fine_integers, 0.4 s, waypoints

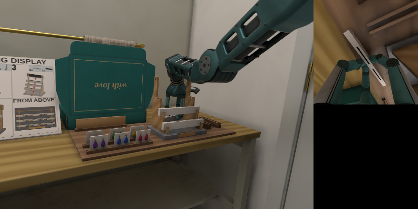R 673 -75 36, 1 0 -100, -68 73 -1, 4, tips 0 -6 149, 16 9 152, -5 3 151. Base. Camera -99 390 254, 89 -42 -19, -42 -90 6
67337,-7490,3645,-11532,29111,-21,390,0,-580,14917,1632,942,15160,-530,306,15107,0,0,0

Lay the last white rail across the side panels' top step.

64544,-4494,17654,-10349,28826,-2295,3561,0,1914,13020,-2169,-1259,11862,2958,-1687,11425,11,0,2
